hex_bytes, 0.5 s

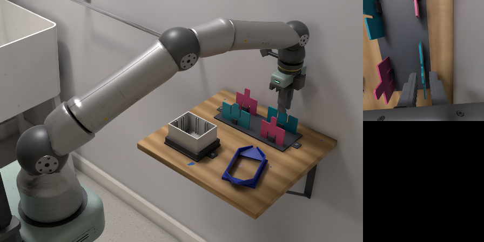R 293 817 1236, -1 100 0, 68 1 73, 18. Base. Camera 899, 0 57 82, 100 0 0

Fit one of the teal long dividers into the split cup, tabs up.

7FE80285B7F77E7800FFF800800800
